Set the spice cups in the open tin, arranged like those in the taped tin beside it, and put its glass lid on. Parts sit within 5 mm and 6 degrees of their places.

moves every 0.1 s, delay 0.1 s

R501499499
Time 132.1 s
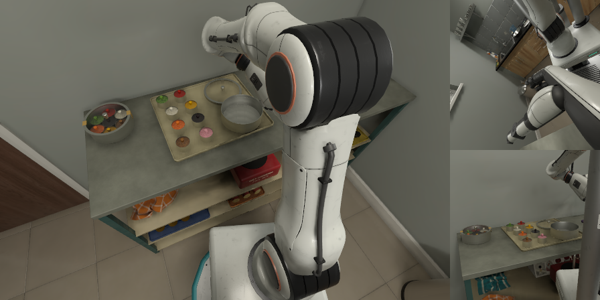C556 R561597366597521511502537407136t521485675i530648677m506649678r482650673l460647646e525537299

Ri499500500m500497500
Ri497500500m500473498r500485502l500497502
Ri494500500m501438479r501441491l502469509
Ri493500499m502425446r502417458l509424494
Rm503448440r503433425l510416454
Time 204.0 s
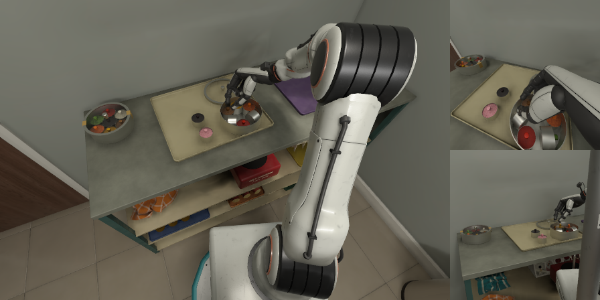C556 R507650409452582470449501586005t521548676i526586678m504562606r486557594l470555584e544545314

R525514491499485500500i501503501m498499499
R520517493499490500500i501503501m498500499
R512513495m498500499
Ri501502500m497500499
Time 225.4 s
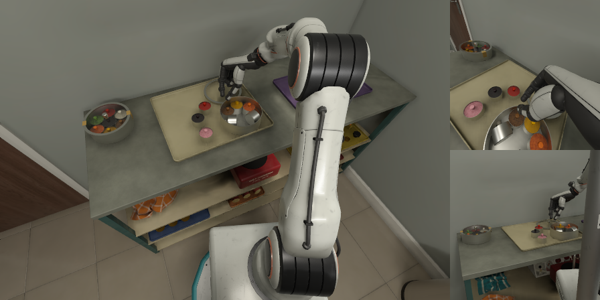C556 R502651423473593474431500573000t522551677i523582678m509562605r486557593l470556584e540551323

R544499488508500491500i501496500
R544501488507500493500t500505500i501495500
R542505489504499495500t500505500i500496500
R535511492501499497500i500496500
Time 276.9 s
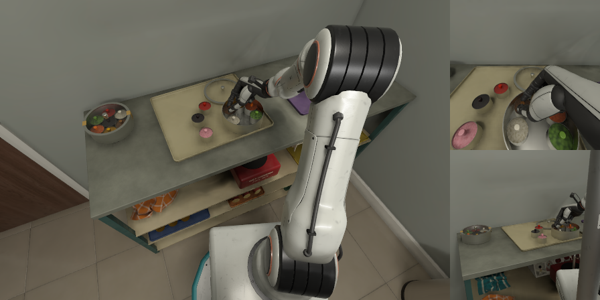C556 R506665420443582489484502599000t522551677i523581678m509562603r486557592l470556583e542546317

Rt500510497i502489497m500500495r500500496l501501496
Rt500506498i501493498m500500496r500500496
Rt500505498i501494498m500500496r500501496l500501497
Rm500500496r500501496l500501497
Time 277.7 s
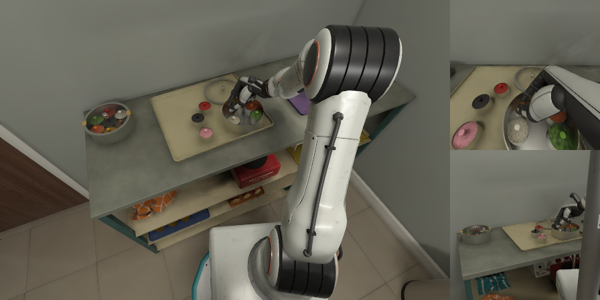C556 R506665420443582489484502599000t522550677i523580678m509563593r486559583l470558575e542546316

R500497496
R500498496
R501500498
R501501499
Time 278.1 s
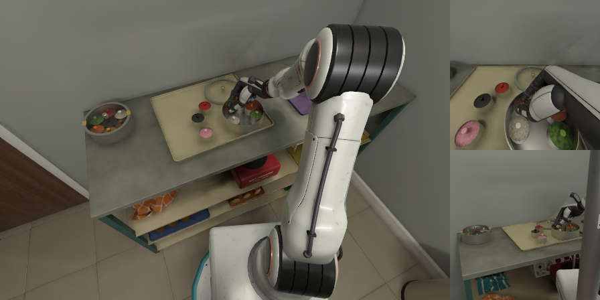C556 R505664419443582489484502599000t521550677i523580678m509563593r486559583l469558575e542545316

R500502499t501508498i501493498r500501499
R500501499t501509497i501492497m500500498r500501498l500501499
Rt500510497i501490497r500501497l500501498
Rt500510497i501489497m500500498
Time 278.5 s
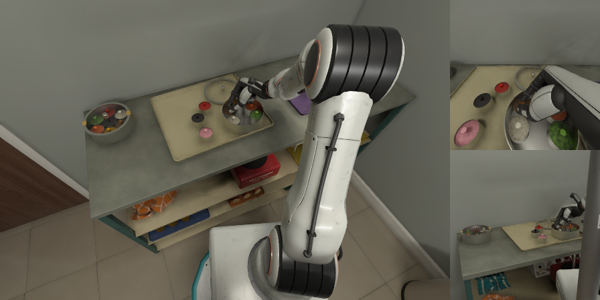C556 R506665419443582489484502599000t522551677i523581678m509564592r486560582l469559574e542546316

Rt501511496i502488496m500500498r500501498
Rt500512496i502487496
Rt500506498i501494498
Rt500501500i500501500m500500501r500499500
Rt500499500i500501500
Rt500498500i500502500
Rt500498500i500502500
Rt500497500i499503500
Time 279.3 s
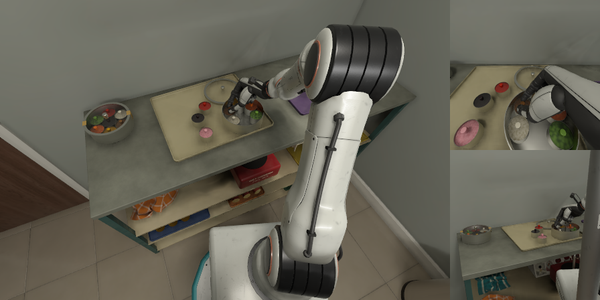C556 R506665419443582489484502599003t522549676i523582678m509564591r486560580l469559573e542546316

R500500499i499503500
Rt499497500i499503500
R500494499t499497500i499504500
R499483499500499500500
R493474503500497500500t499500500m500498504r500499502l501498503
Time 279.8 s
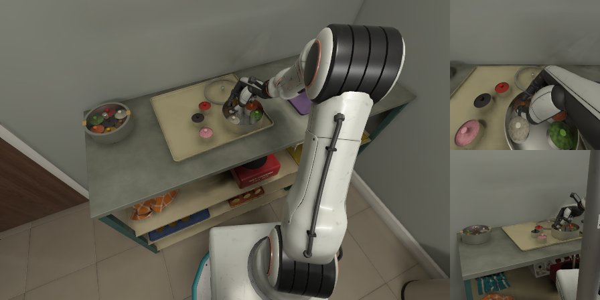C556 R505663418443581489484502599008t522546676i522586678m509564591r486560580l469559573e542545316

R482473509500493499500t500502500i500500501m500499507r500498506l500499505
R471481514500490499500i500499500m500501506r500499505l501496506
R464491517500489500500m500500505r500499509l501498507
R461499518500489501500m500500503l501499506
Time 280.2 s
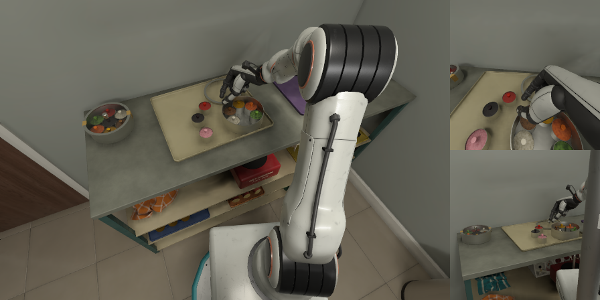C556 R494654424446582481470502595006t522547676i522586678m509563598r486558587l470555580e539547318

R463504518500490501500m499500503r500499506
R469507515501492501500m499500503l500500502
R476508510501496501500m500500503
R485507506501499501500m500500503
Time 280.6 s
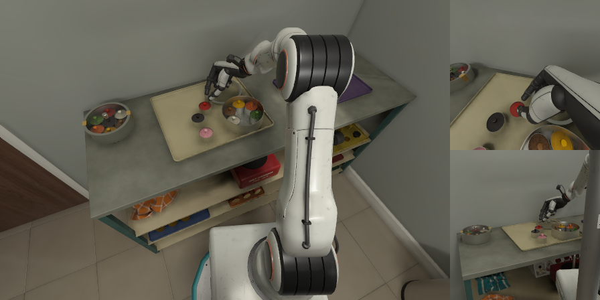C556 R480657430449582474458503591006t522547676i522586678m509562602r486557593l469555584e534555327

Rm500500503
hold
Rm500499502
hold
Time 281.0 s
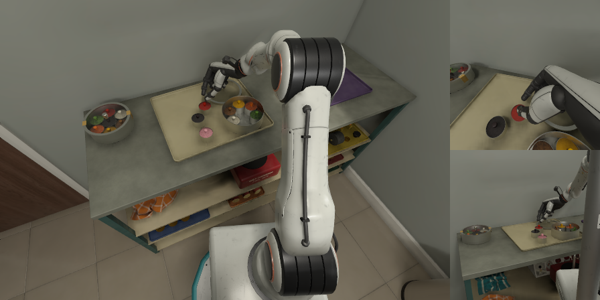C556 R479658431448582475459502591006t522547676i522586678m509562605r486557593l469555584e534556328

R499501497
R497504491
R496509489l501500501
R498513492
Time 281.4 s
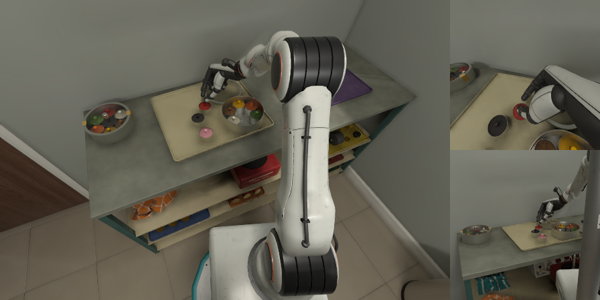C556 R477660428448582475459501591005t522547676i522586678m509562606r486557593l470555584e533555328

R500515496
R500513498
R500508499
hold
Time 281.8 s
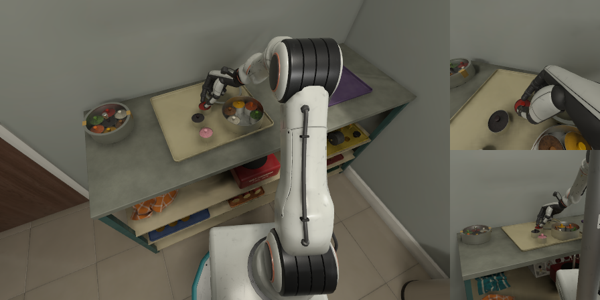C556 R477666427448582475459502591005t522547676i522586678m509562606r486557594l470555585e533557329

R501500499
Rt499501500i500498500
Rt499504500i500495500
hold
Rt499504500i500495500
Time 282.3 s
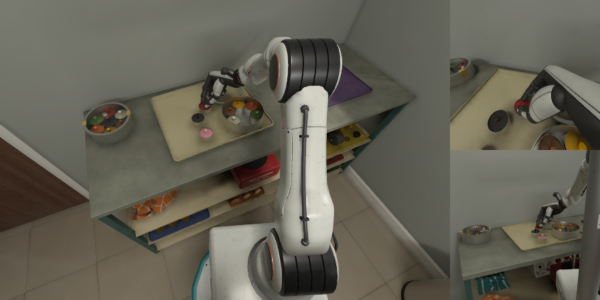C556 R477666428448582475459502591001t522549677i522582678m509562606r486557594l470555585e533557329

Rt499500500i500499500
Rt500504498i501495498m500500499r500501499l500500499
Rt500509497i502491496m500500495r500500496l500500496
Rt500512496i502488496l501500496
Rt499508498i501493498m500500495r500500496l501501496
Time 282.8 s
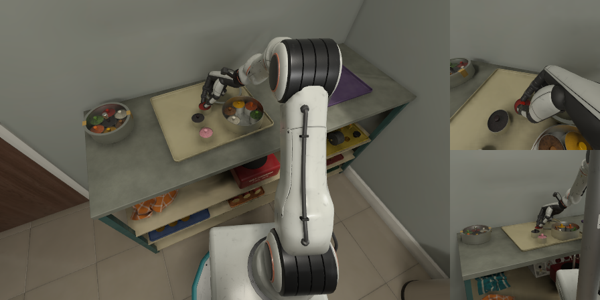C556 R477666428448582475459502591000t523551676i523580678m509562602r486557590l470555582e533557329

Rt500508498i501492498m500500495r500500496l501501496
Rt499504499i500495499r500500496
Ri500496499m500500496r499501496l500501497
Ri501495498m500500496r499501496l500501497
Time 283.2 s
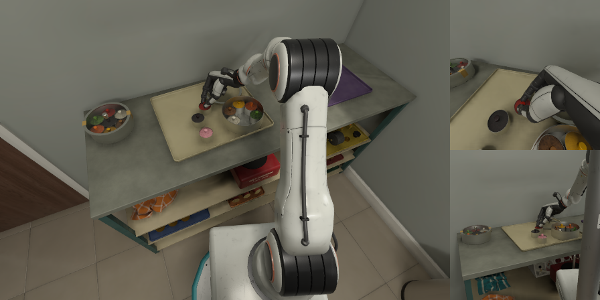C556 R477666428448582475459502591000t522550676i523580678m509562597r486557585l470557577e533557329

R500498499t500507498i501493497m500500496l500501497
R501491499t500508498i501492497m500500496r500501497l500501497
R501482499t500504499i501496499m500501496r500502498l500501498
R501470499t500505499m500501498
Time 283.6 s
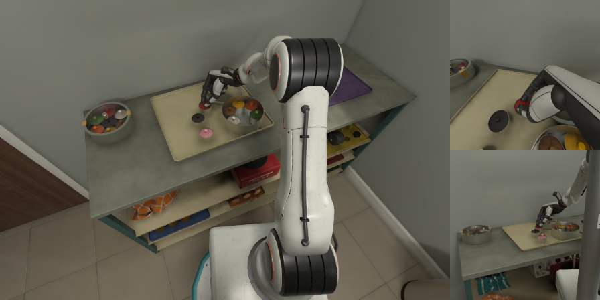C556 R477663427448582475459502591000t522550676i523580678m509563591r486558581l469558574e533555328

R503464497500499500500r499502500l501500500
R513462493500496500500t501506498i501494498r499502500
R524468488500493500500t502507498i501492497m500500499r500502499
R533479483500489500500t502508498i501491497l500501499
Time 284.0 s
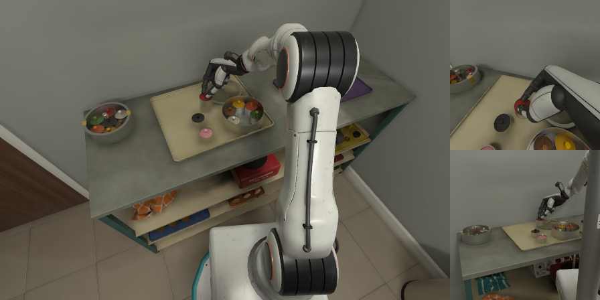C556 R481649426449582474456501590000t522551676i523580678m509563591r485560581l469559574e534551323

R538492480499486500500t501510497i501490497m500501499r500501498
R542499479498485500500t501511497i501489497
R542500479499484500500m500500499
R541500479499483500500t502511497
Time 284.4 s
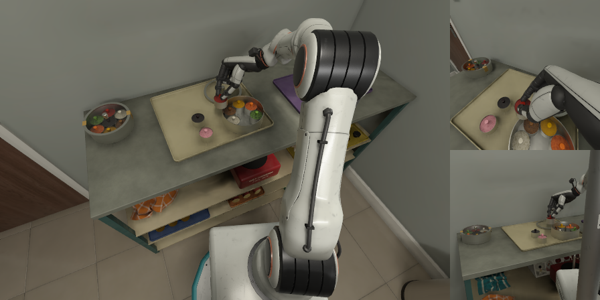C556 R498646417455582465439501580000t522551676i523580678m509564590r486561580l469560572e541550322

R541501479498483500500
R540502479498485500500
R536503480499488500500
R530504483499491500500
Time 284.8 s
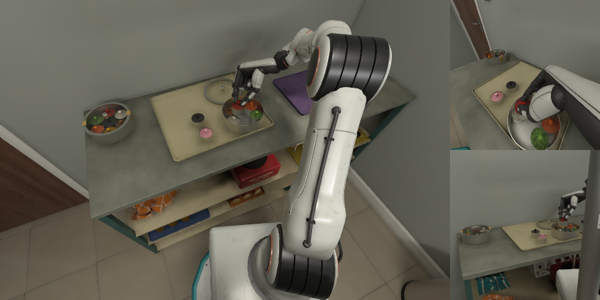C556 R515646408464582456424501564000t522551676i523580678m509564589r486561580l469560572e547553324

R523504488499493500500
R512502493
hold
hold
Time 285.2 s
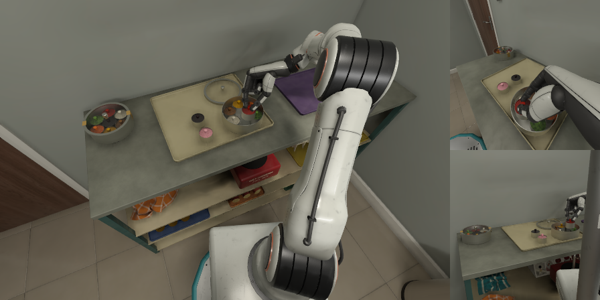C556 R523647403467582453419501559000t522551676i523580678m509564589r486561580l469560572e551555325

hold
hold
hold
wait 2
R499506498
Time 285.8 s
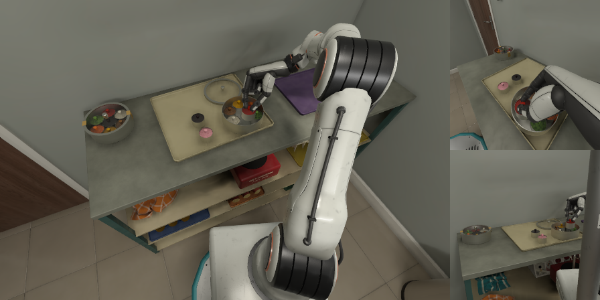C556 R523647403467582453419501558000t522551676i523580678m509564589r486561580l469560572e551555325

R499512497
R499514496
R499510496
R500505498
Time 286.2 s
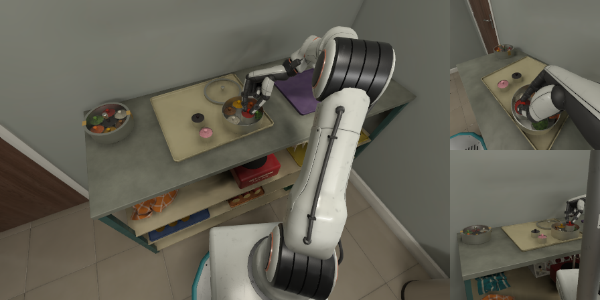C556 R523652402467582453419501558000t522551676i523580678m509564589r486561580l469560572e551556326

R500501499
hold
hold
R501499498
R501500497
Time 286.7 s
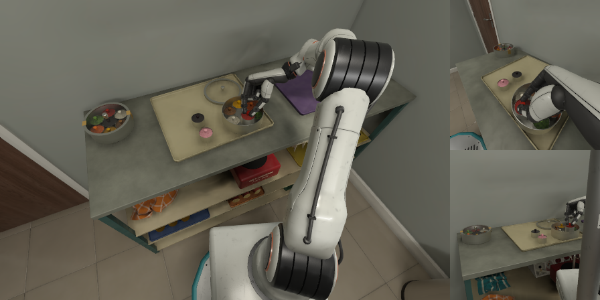C556 R523653402467582453419501558000t522551676i523580678m509564589r486561580l469560572e551556326

R501503498t503511497i502489496
R501506499
R500508499
R500508499
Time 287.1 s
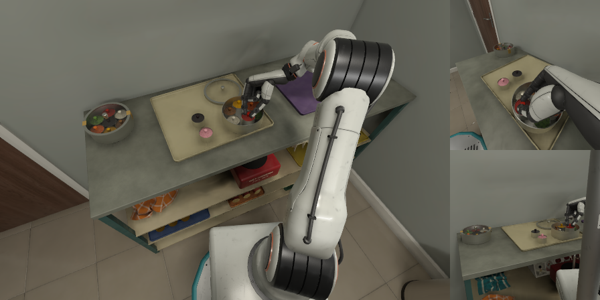C556 R523655402467582453419501558000t522551676i523580678m509564589r486561580l469560572e551556327

hold
hold
R500499499
hold
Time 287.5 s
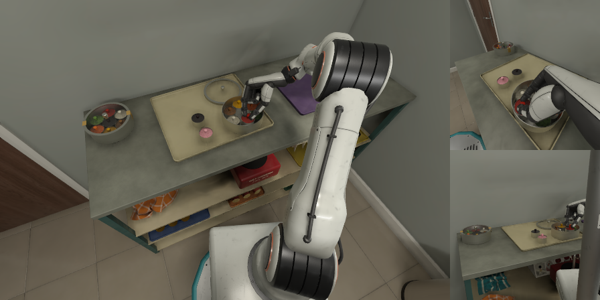C556 R523658402467582453419501558000t523551676i523580678m509564589r486561580l469560572e552557327

R500500499
R500504499
R500509500
R499512500
R499512500
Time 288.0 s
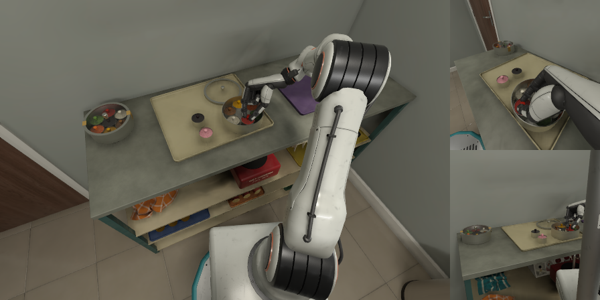C556 R523661402467582453419501558000t523551676i523580678m509564589r486561580l469560572e552559329

R499509499
R500506499
R500503499
hold
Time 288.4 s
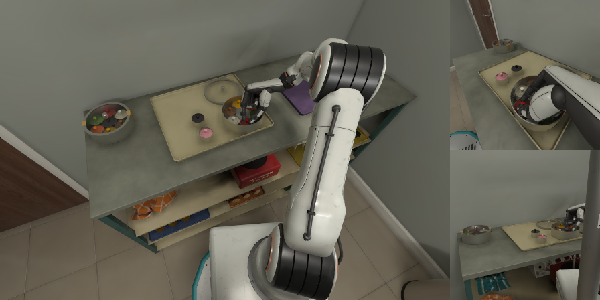C556 R523665402467582453419501558000t523551676i523580678m509564589r486561580l469560572e552560330

hold
Rt501506498i500495498
Rt499500500i500499500
Rt500499500i500501500
Rt500498500i500501500
Rt500498500i500502500
Rt500498500i500502500
hold
Ri500502500
R500494499t500498500
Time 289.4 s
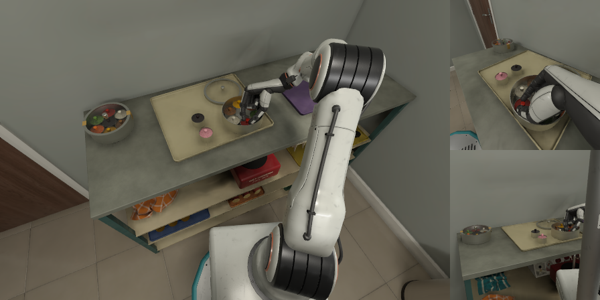C556 R523665402467582453419501558004t523548676i523582678m509564589r486561580l469560572e552560330

R500483499i499502500
R502476501500503500500t499500500m500500503r500499502l500499502
R506475504500507500500i499501500m500499507r500496505l501497504
R510481505500511500500i500501500m500496508r500497509l501497508
